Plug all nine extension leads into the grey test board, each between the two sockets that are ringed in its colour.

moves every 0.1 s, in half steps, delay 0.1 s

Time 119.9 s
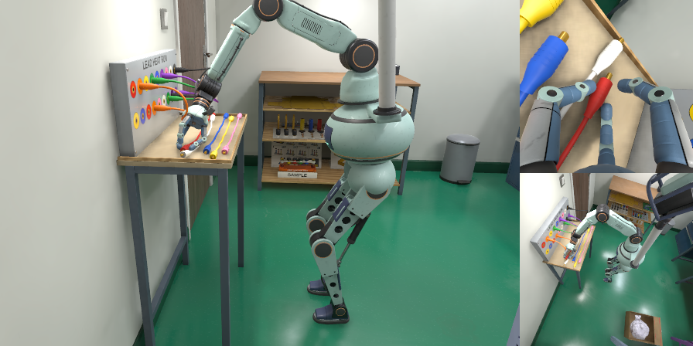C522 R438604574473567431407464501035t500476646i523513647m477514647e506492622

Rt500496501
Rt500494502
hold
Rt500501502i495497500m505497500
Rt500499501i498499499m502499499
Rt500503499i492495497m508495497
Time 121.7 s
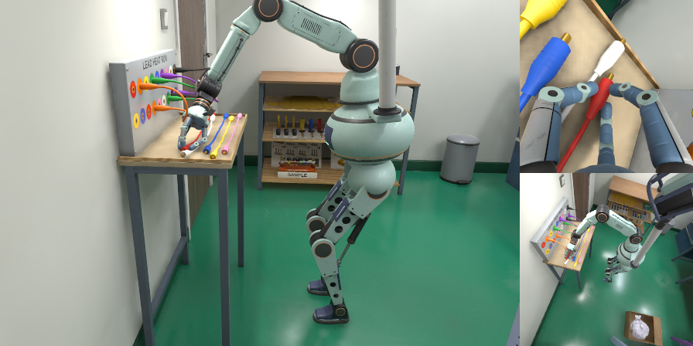C522 R438604574474567431407465501023t500479645i511506647m479512647e506492622

R494498500
R494482502
R496468502t500503499i493497496m505497498
R500464500t500505499i494497497m506496498
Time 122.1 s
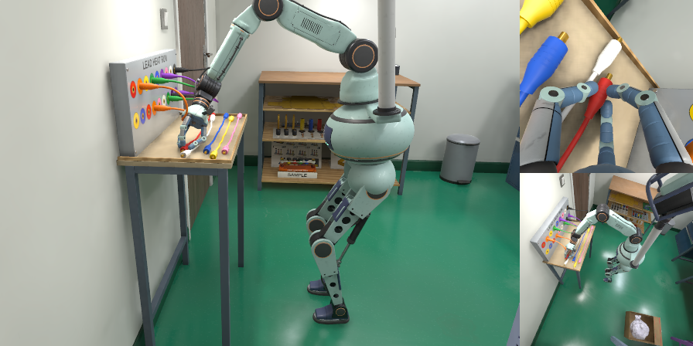C522 R437603574473568431407464501017t500479645i507504645m483510645e507491622

R500476500t500506498i494496496m507496497
R500492500t500506498i493496496m508495497
Rt500508497i492495496m509494496
Ri491495495m510494495
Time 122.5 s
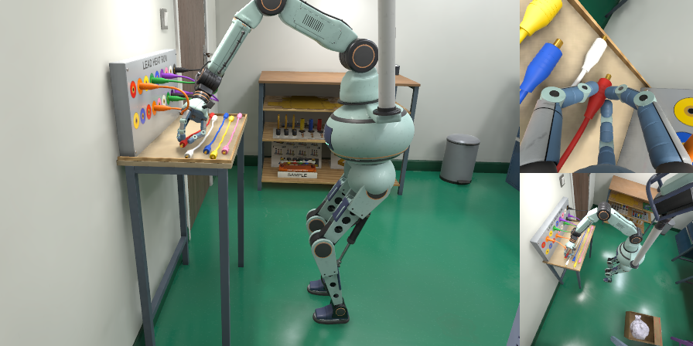C522 R437598574473568432407463501014t500479646i505503644m484509645e509487622

Rt500510496i491495494m511493494
Rt500511496i490494494m512492494
Rt500510496i492495494m510493494
Rt500506497i492496495m510495495
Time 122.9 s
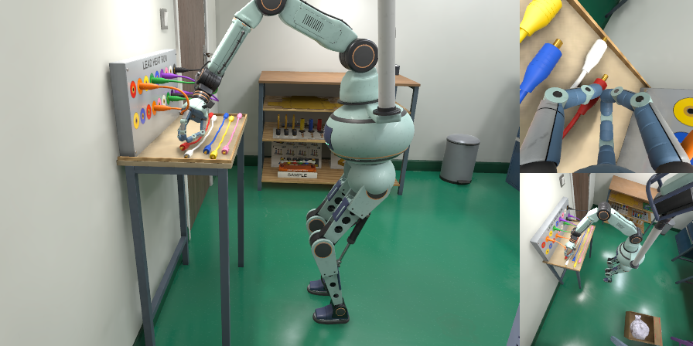C522 R437598574473568432407463501002t500486643i500499640m490505643e509487622

Rt500507497i491496494m511494494
Rt500498503i505504506m498502504
Rt500498504
Rt500499503i503503505m499501503
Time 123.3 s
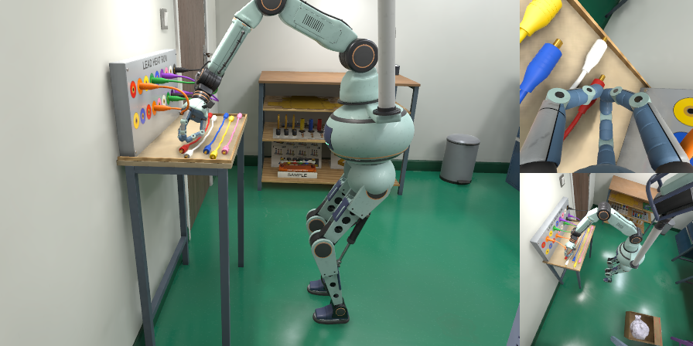C522 R437598574473568432407463501003t500486645i501499643m489506645e509487622

Rt500503501i499500502m503499501
Rt500505500i497499501m504498500
Rt500506500i497498500m504497500
Rt500506500m505497500
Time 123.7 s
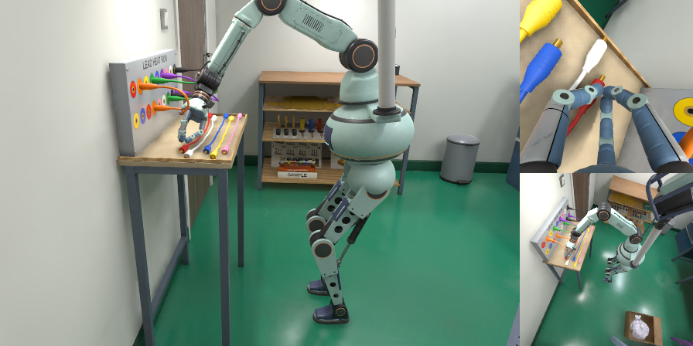C522 R437598574473568432407463501002t500488647i503501647m490506647e509487622

R518496497t500506499m506497499
R535494490t500507499m507496499
R525496492t500508498m508496498
Rt500508498m508495498
